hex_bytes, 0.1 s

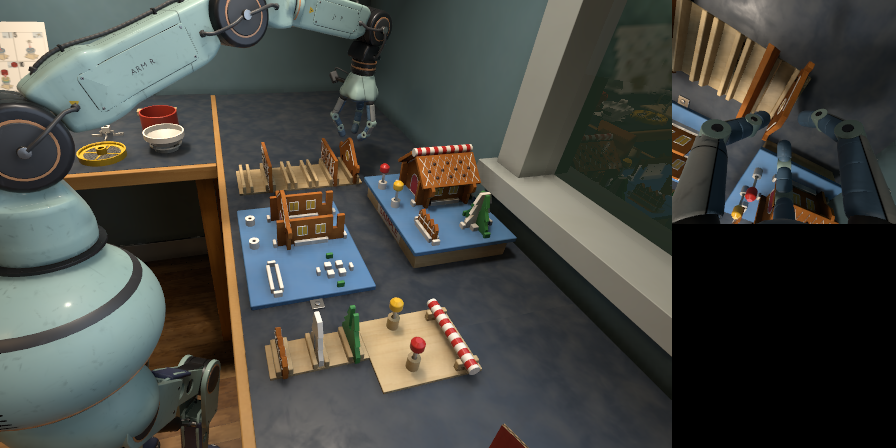R 65 409 980, -8 100 -2, 96 8 27, 37, tips 0 -26 147, 23 13 147, -23 14 146. Base. Camera 532, 3 58 81, 100 -5 0

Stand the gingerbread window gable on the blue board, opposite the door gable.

7FF80885B800800800CE9800800800800800800800800800800800800
